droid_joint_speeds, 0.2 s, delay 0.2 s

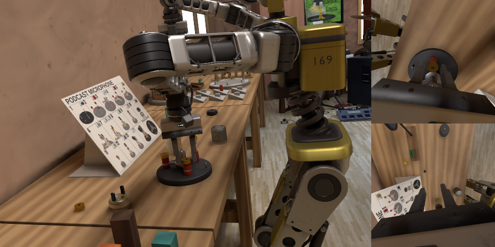R joints 120 56 -98 91 -75 109 -64, 441 -322 1146, 1 -5 -100, -99 -17 0, 37. L joints 100 46 -119 131 -99 70 12, 309 159 890, -1 0 -100, 95 30 -1, 35. Torso joints 420. Base. Camera 29 1023 1256, 28 -92 -28, -96 -26 -13

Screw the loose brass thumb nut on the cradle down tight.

[0.00, 0.00, 0.00, 0.00, 0.00, 0.00, 0.00, 0.66, -0.11, 0.05, 0.12, -0.01, -0.01, 0.07, 1.92, 0.68, 0.001, 0.000, 0.000, 0.00]
